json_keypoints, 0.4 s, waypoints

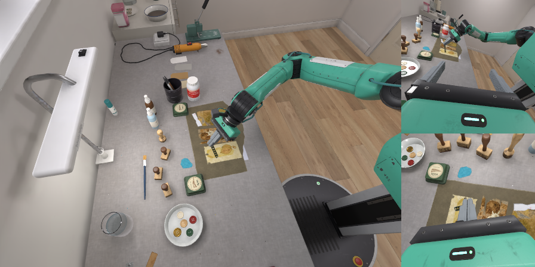R 601 -339 59, 59 22 -78, 36 -93 1, 0. L 528 87 205, -22 -96 -18, -96 18 21, 110. Camera 681 -1 706, -6 -52 -85, -99 16 -3
{"right": {"points": [530.8, -365.8, 152.2, 597.3, -330.0, 58.4, 604.7, -348.9, 58.6]}, "left": {"points": [554.4, 202.4, 226.4, 465.5, 99.1, 219.0, 590.3, 75.6, 191.2]}}

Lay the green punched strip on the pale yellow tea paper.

{"right": {"points": [530.2, -359.8, 131.8, 598.4, -328.3, 37.7, 604.3, -347.8, 37.7]}, "left": {"points": [554.4, 203.8, 226.0, 465.6, 100.4, 218.7, 590.4, 76.9, 191.0]}}
